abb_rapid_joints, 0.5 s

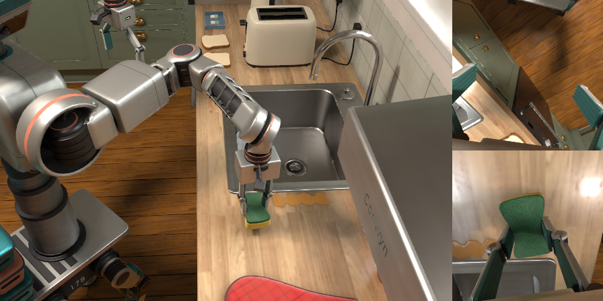R joints 97 -2 86 113 47 112 -22, 332 -631 62, 0 0 -100, -82 58 0, 44. L joints 118 7 -84 94 -104 119 -131, 418 -28 223, 0 0 -100, 0 100 0, 144. Torso joints 271. Camera -286 -1087 962, 55 49 -68, 67 -74 0
T_ROB_R: MoveAbsJ [97.3,-2.4,85.8,112.8,47.1,112.2,-22.1], vmax, fine, tool0;
T_ROB_R: g_MoveTo 44.1;
T_ROB_L: MoveAbsJ [117.8,7.4,-84.4,94.3,-104.4,118.8,-130.6], vmax, fine, tool0;
T_ROB_L: g_MoveTo 144.0;
Set_torso [270.7];

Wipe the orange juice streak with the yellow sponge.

T_ROB_R: MoveAbsJ [92.9,-5.4,84.1,107.9,48.4,117.6,-7.8], vmax, fine, tool0;
T_ROB_R: g_MoveTo 41.4;
T_ROB_L: MoveAbsJ [117.8,7.5,-84.3,94.4,-104.4,118.8,-130.6], vmax, fine, tool0;
